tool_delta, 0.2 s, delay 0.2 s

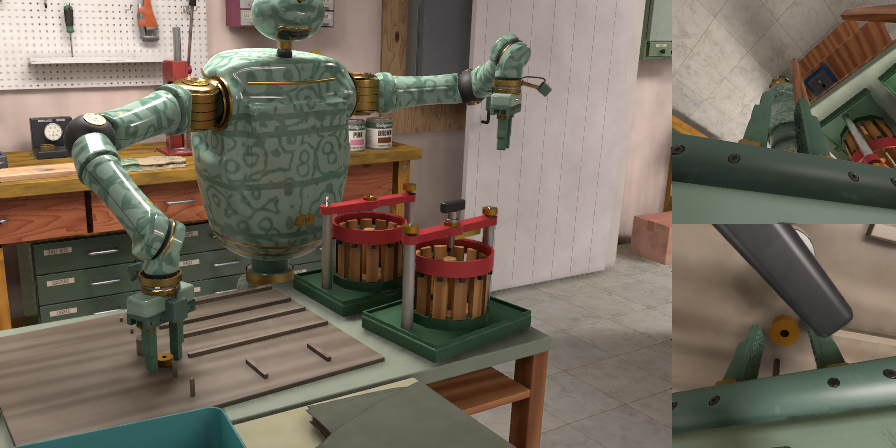R -285 546 1136, -1 100 -1, 55 1 84, 45. L 401 269 1730, 0 100 1, -45 0 -89, 24. Base. Camera 570, 0 26 96, 100 -1 0

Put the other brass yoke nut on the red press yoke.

R500500496500500500455 B500500500
